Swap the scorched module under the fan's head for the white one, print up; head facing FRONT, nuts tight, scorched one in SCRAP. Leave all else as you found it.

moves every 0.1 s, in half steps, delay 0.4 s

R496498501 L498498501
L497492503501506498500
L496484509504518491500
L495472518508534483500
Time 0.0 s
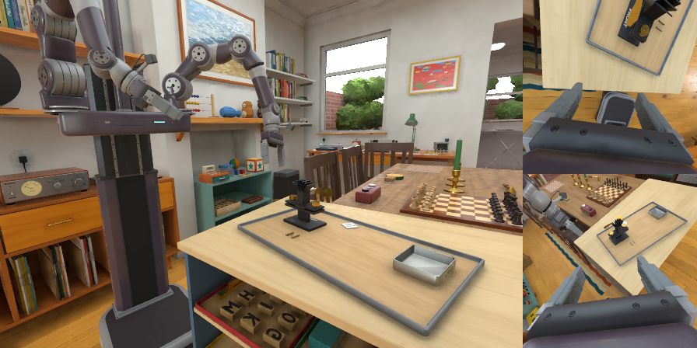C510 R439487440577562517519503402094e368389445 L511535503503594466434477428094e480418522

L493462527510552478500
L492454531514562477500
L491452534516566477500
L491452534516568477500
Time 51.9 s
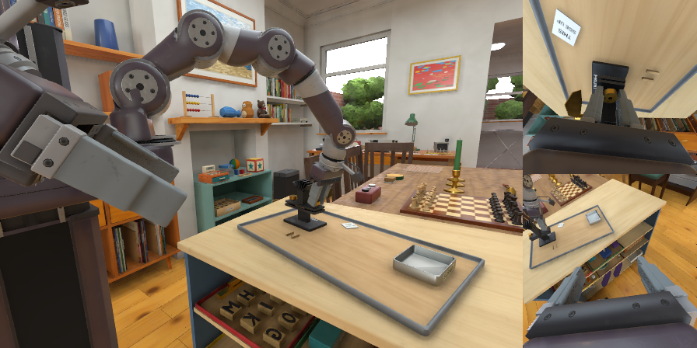C510 R479512306573562530535503407094e408413299 L540556439477593530420500440030e506455405

hold
L498496499
L498494499500500500495
hold
L498496501500500500495
hold
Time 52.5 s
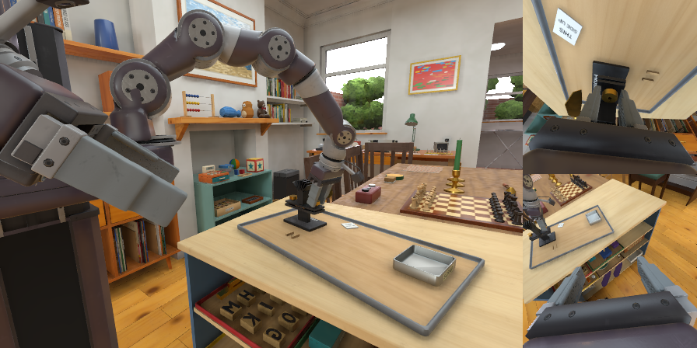C510 R479512306573562530535503407094e408413299 L540556439477593530420500440033e506455405

L498498501500500500495
L498498499
L498496499
L498492499
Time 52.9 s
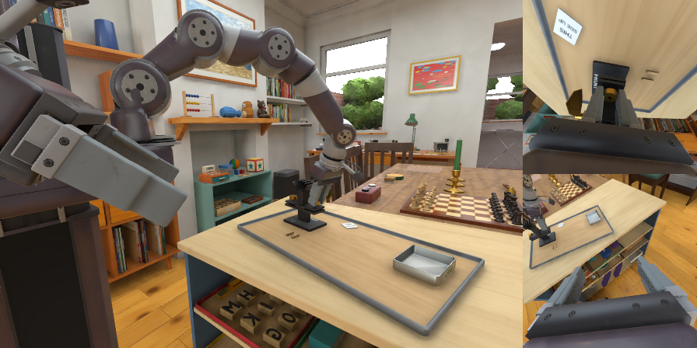C510 R479512306573562530535503407094e408413299 L540556439477593530420500440025e506455405

L498488501
L498480501
L498476501
L498482499
L496492499
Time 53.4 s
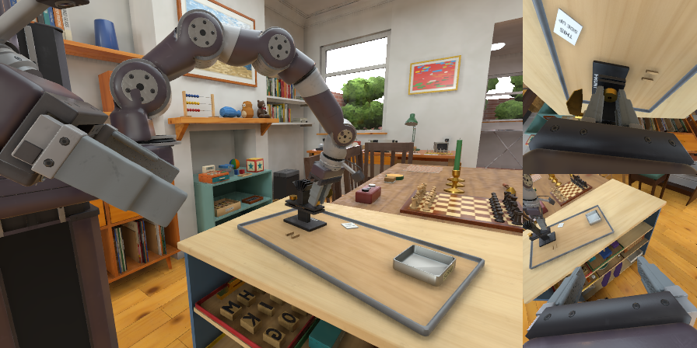C510 R479512306573562530535503407094e408413299 L540556439477593530420500440024e506454405

hold
hold
hold
L500490487
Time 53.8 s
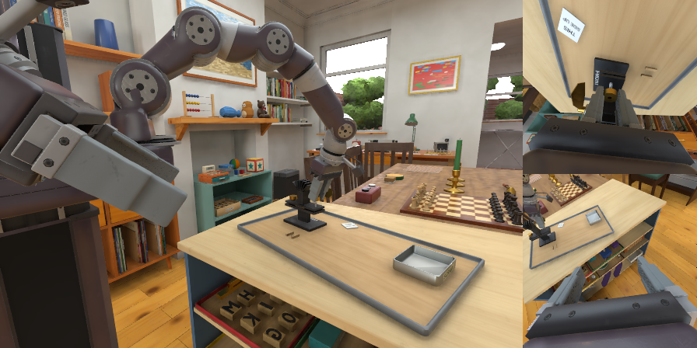C510 R479512306573562530535503407094e408413299 L540552439477593530420500440024e505452405

L505484476
L506484465
L507494460
L509520458
L510548457
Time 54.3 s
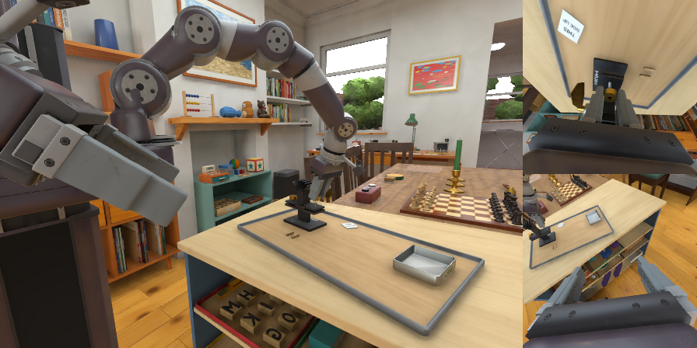C510 R479512306573562530535503407094e408413299 L540551438477593530420500440024e505451404

L509576458
L508588462
L505580474
L500562485
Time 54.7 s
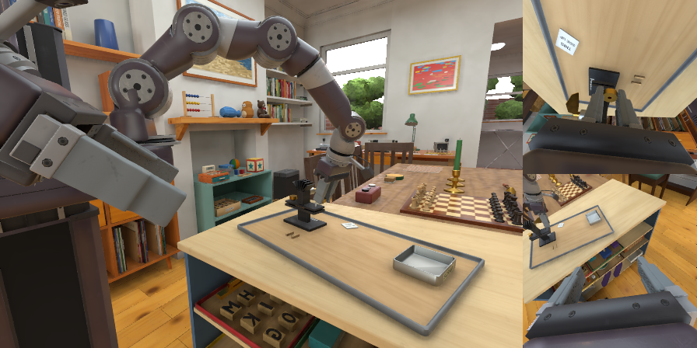C510 R479512306573562530535503407094e408413299 L543553429477593530420500439024e506451400

L498538494
L499520498499500498514
hold
hold
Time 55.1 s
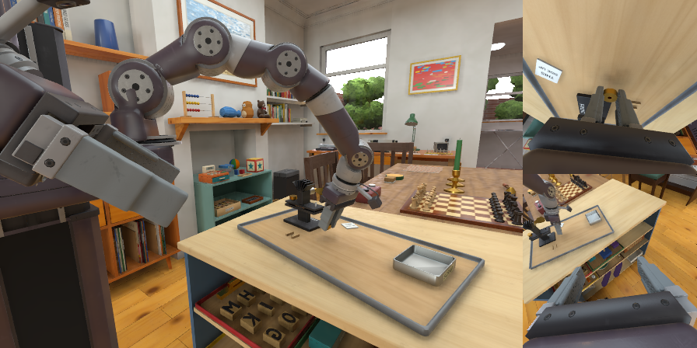C510 R479512306573562530535503407094e408413299 L545571422477592530420499439024e511465396

L498498501
hold
hold
hold
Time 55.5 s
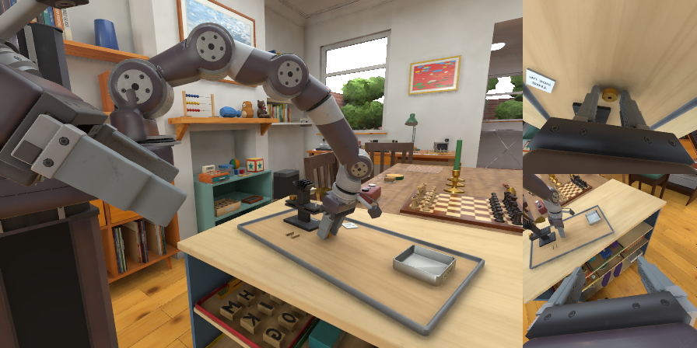C510 R479512306573562530535503407094e408413299 L545575422477593530420500439038e512470396

L498484499
L498470499
L492462500498506501500
L484462503494516502500
L468464503487532504500
L454470505479548508497
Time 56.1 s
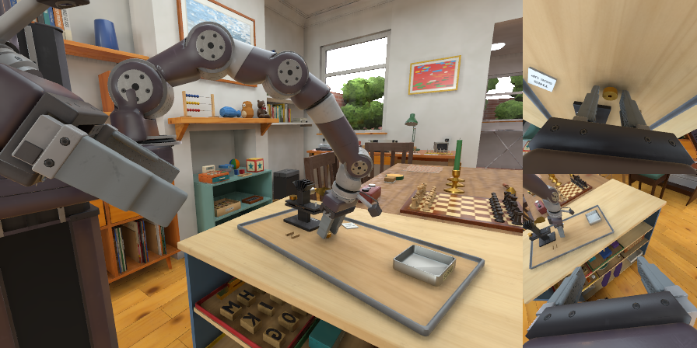C510 R479512306573562530535503407094e408413299 L545573422477593530420500439038e512470396

L443474506476560509500
L440474507473564508500
L438472508474566505500
L440470507476568505500
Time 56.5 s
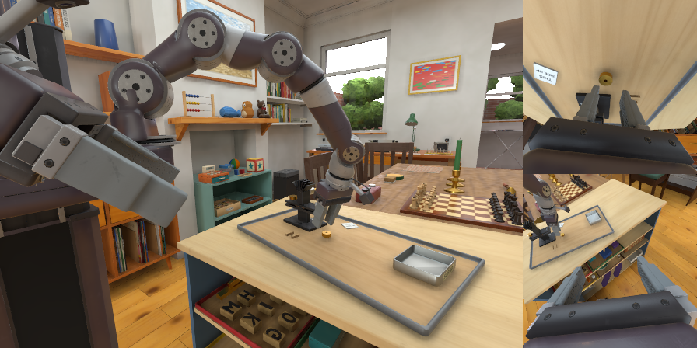C510 R479512306573562530535503407094e408413299 L540566422481594527411495455037e509460396

L440470507476568503500
L442472509478570502500
L447474511479570500500
L454476515480570497500
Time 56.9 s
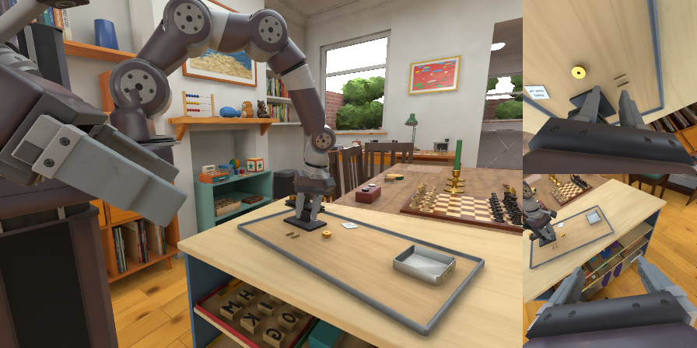C510 R479512306573562530535503407094e408413299 L528561424487598518401486503035e502447401

L462478519482570495500
L469482524484570494500
L479484529485572492500
L486486531485572490500
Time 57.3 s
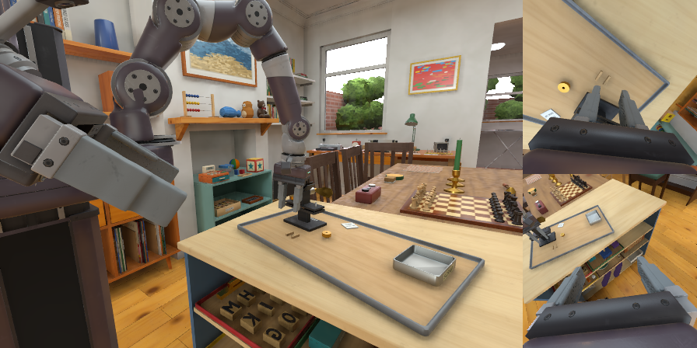C510 R479512306573562530535503407094e408413299 L516555426493600507416491553035e493437407

L494488535486572489500
L501492539488572487500
L509494545489572482500
L516496547491570482500
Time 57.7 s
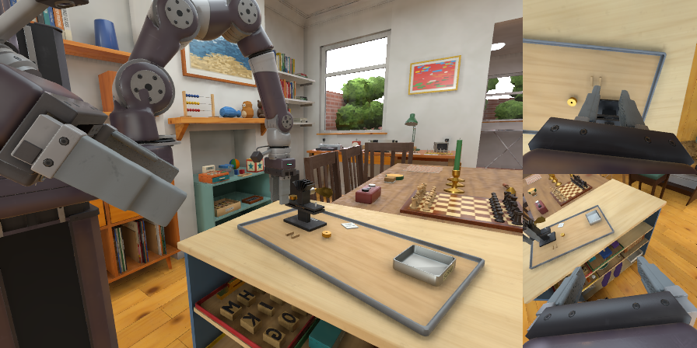C510 R479512306573562530535503407094e408413299 L511552432500600497454503589035e487432415

L521496550492570479500
L523498552493570477500
L524498553495570474500
L524498553497568474500
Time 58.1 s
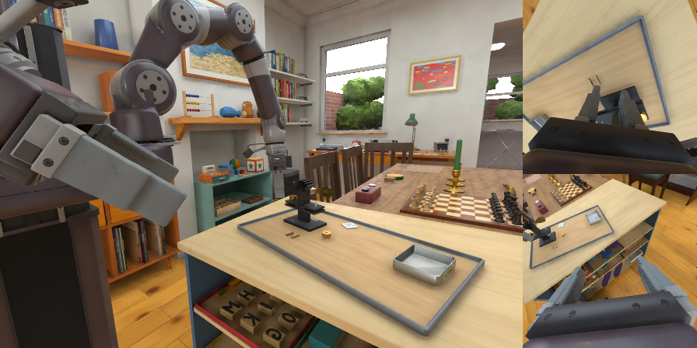C510 R479512306573562530535503407094e408413299 L512550441506599486505514599035e482434423

L524496553498568471500
L525496549498564471500
L518498539500548477500
L512498526499532484500
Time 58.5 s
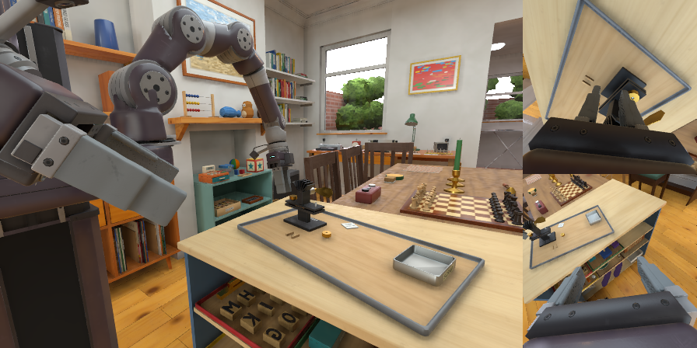C510 R479512306573562530535503407094e408413299 L517550452513596476555514582035e481441431

L505498511502516491500
L501498502501506498500
hold
hold
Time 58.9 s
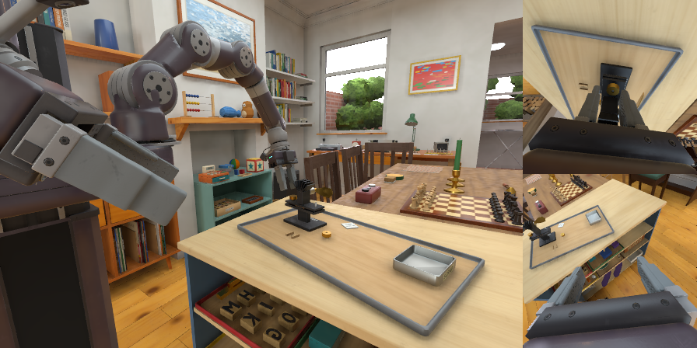C510 R479511306573562530535503407094e408413299 L522550462518593468585502553035e481449438

hold
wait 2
L499498498
hold
L499498498
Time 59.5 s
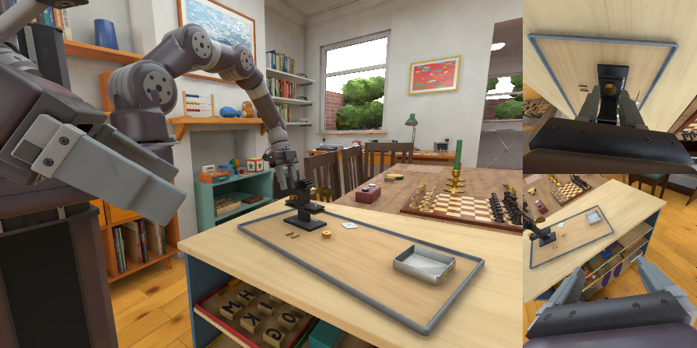C510 R479512306573562530535503407094e408413299 L522550463518593467587500549035e481451439

L499498498
hold
L499498498
L502504493
L506512486
L509520481
L511524480
L508524485
L505522488
L502518493
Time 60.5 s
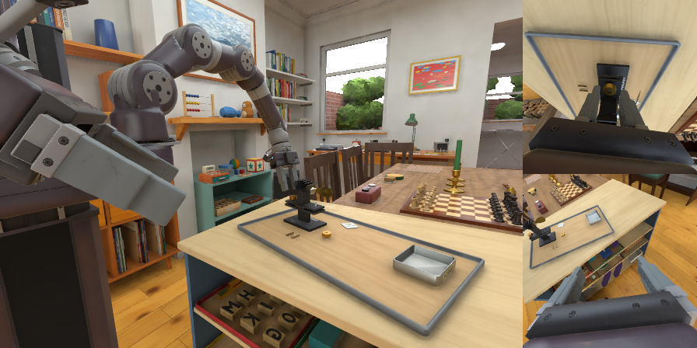C510 R478511306573562530535503407094e408413299 L523551461518593467587500549035e482452439

L499512498
L498506499
hold
hold
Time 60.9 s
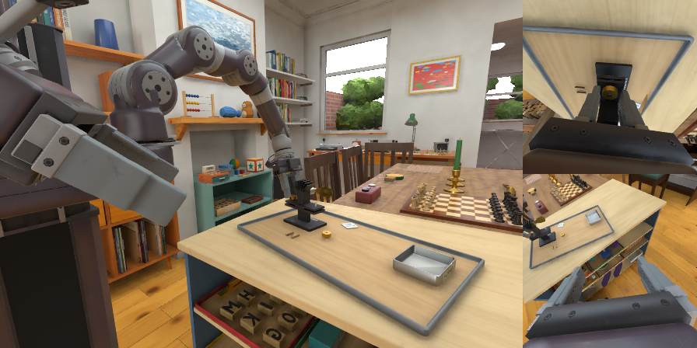C510 R479512306573562530535503407094e408413299 L525557458518593467587500549035e484455438

L498498501501510498500
L496494501502518493465
L496492501503514495500
L498492499501506498500
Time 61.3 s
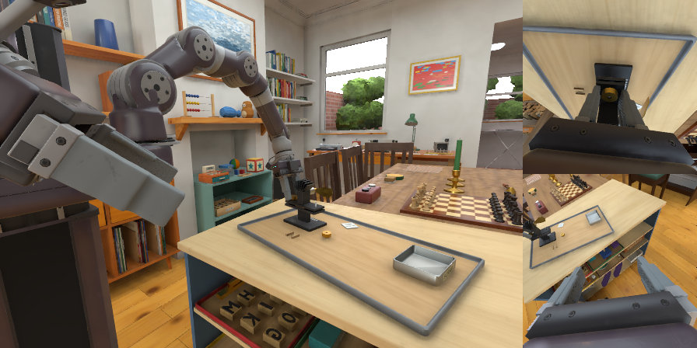C510 R478512306573562530535503407094e408413299 L525558458519593467587500548035e484456439

L498494499
hold
L498498501
L500500500500498500500
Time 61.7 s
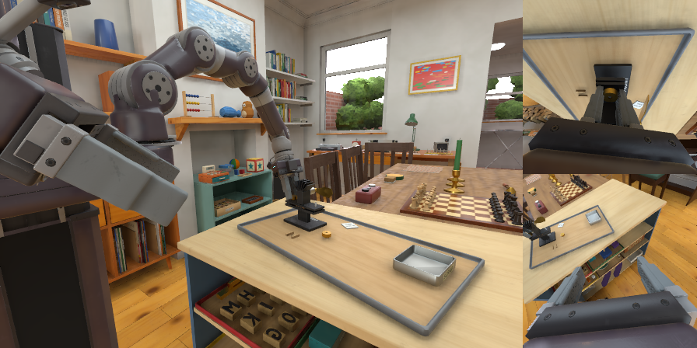C510 R479512306573562530535503407094e408413299 L525557458518593467591497541025e484456439

L500500500501484502500
L499500498501470502500
L498498499499464504500
L498498499497464505500
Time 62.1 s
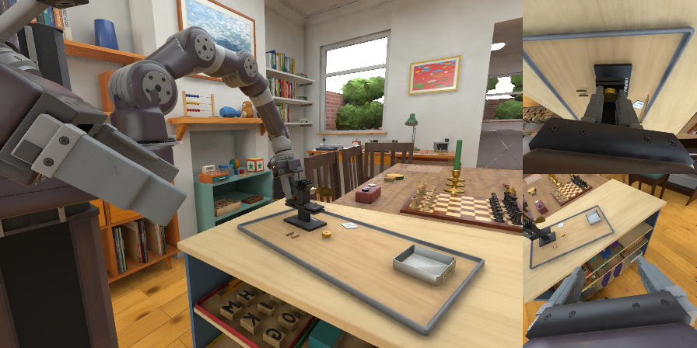C510 R479511306573562530535503407094e408413299 L525557458518593467592497540025e484456439

L498498499495464506500
L498498499495466506500
L498498499495478504500
hold
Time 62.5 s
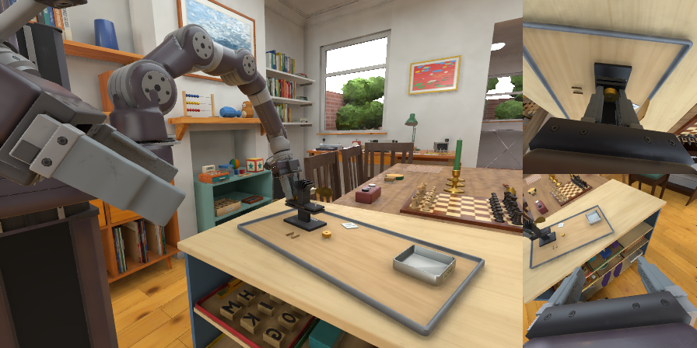C510 R478512306573562530535503407094e408413299 L525557458522593470583498556025e483454438

hold
L498496499495502506508
L498494499492496509500
L499494498484462517500
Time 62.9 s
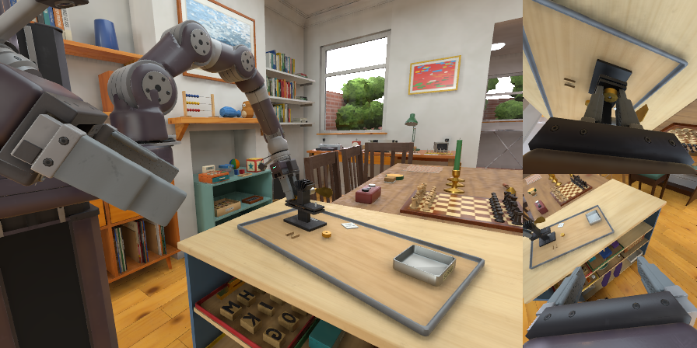C510 R479512306573562530535503407094e408413299 L525557459527593474568501573025e482452438

L499494498479424527500
L499496498476404532508
L499496498476402532500
L499498496476402532500
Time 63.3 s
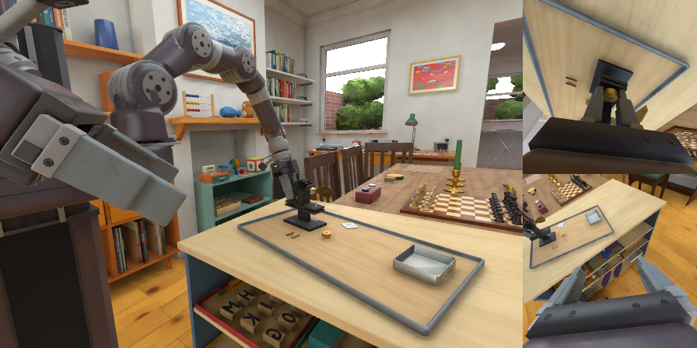C510 R479512306573562530535503407094e408413299 L525557459524593471567506574025e482453438

L499498496476402532500
L499498496474400533500
L499498496474402531500
L499498498475402530500
